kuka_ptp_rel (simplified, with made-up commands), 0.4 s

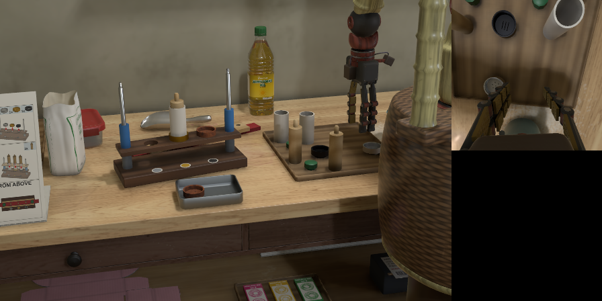R joints 13 28 42 88 0 22 -96, 541 -119 71, -1 0 -100, 99 -12 -1, 68. Torso joints 329. Camera -885 1020 742, 82 -42 -39, -46 -89 -3

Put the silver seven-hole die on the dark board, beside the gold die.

PTP_REL {A1 0.40, A2 -7.11, A3 2.52, A4 7.91, A5 0.05, A6 -3.32, A7 -0.45}
